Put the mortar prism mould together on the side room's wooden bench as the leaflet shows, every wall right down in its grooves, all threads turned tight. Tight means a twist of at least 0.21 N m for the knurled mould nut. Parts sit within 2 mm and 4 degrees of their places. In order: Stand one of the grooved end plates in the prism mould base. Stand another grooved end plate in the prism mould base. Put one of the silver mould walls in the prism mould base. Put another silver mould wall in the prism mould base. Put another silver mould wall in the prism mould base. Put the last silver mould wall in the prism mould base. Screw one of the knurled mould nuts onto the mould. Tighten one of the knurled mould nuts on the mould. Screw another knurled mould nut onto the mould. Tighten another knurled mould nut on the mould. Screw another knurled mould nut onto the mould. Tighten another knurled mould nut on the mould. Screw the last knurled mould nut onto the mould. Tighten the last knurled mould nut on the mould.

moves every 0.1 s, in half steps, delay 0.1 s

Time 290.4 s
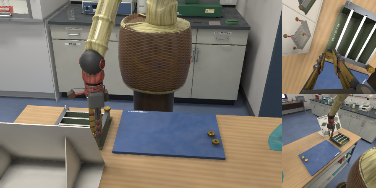C528 R456672489500600501500499600026e484527557

R499496501500612500500
R499496501500614500500
R499496501500614500500
R499496501500612500500
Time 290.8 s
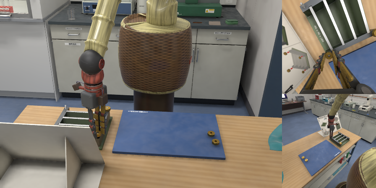C528 R456672489500600501574499568026e484527557

R500496503500612500500
R500496503500614500500
R500496503500614500500
R500496503501612501500
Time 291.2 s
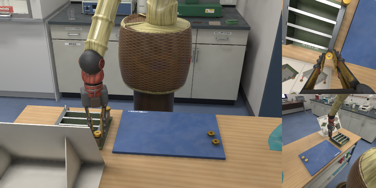C528 R456672489500600501600500492026e484527557

R500496503501612501500
R500496503500614500500
R500496503499614501500
R500496503499612501500
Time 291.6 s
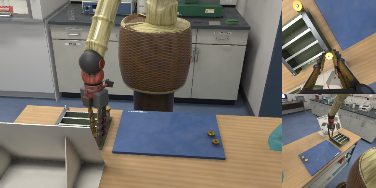C528 R456672489501600501570500428026e484527557

R500496503500612500500
R500496503500614500500
R500496503500614500500
R500496503501612501500
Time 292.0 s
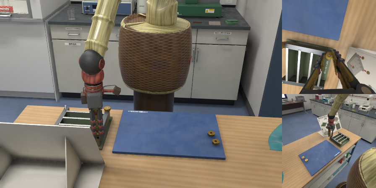C528 R456672489501600501485501401026e484527557

R500496503501612501500
R500496503500614500500
R500496503500614500500
R501496501500612500500
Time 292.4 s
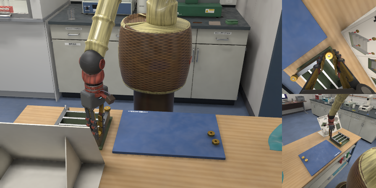C528 R456672489500600501423501436026e484527557

R501496501501612501500
R501496501501606501512
R501496501500572500500
R500496503500534500500
